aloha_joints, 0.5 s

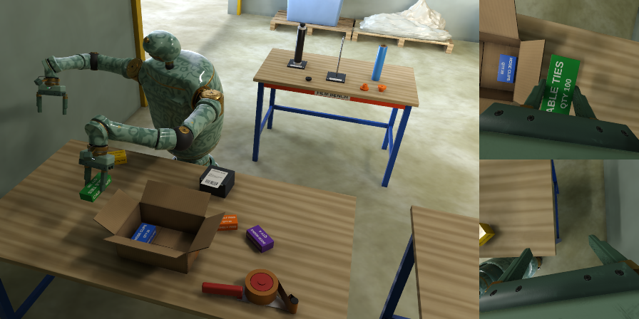R joints 55 82 -26 110 124 -98 20, 504 -415 174, 33 24 -91, 56 -83 -1, 110. L joints 104 27 -68 65 104 -119 95, 709 249 208, 31 12 -94, 38 -92 1, 49. Torso joints 198. Base. Camera 1293 1365 1149, -64 -52 -57, -65 76 5
[1.808, 0.479, -1.193, 1.134, 1.812, -2.084, 1.660, 0.45, 0.955, 1.437, -0.453, 1.914, 2.160, -1.708, 0.346, 1.00, 0.198, 0.000, 0.000, 0.000]

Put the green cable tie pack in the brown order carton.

[1.863, 0.756, -1.140, 1.196, 2.011, -2.239, 1.557, 0.43, 0.955, 1.438, -0.453, 1.914, 2.160, -1.708, 0.346, 1.00, 0.198, 0.000, 0.000, 0.000]
